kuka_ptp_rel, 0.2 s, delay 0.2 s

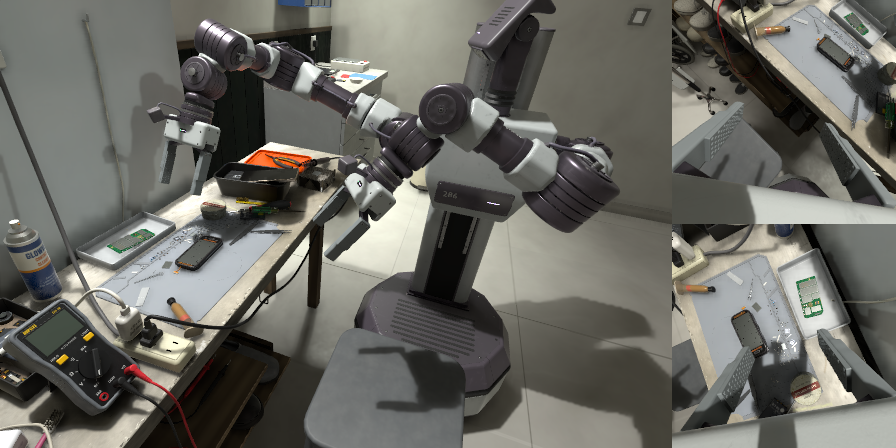R joints 3 110 10 87 -77 15 -76, 446 -611 125, 45 -7 -89, -17 -99 0, 85. L joints 98 -13 -64 87 -84 -20 -52, 472 -264 112, 34 -54 -77, -85 -53 0, 104. Torso joints 378. Camera 1000 -83 484, -81 -25 -53, -33 94 7

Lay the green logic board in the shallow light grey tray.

END
